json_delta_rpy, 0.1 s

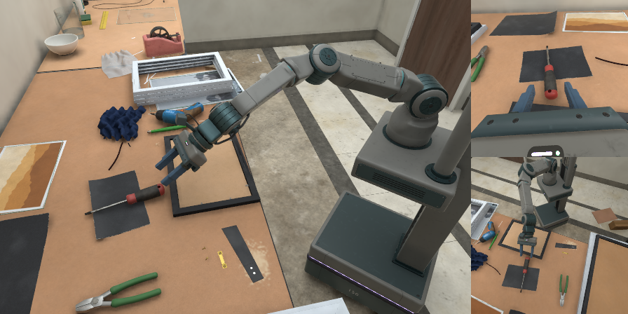R 555 706 74, 44 69 -58, 84 -54 -1, 56. Camera 24 1135 703, 43 -62 -66, -82 -57 0

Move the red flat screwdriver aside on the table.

{"arm": {"position": {"x": 4.7, "y": 7.3, "z": -11.9}, "rotation": {"roll": 0.1, "pitch": -0.1, "yaw": 0.2}}}
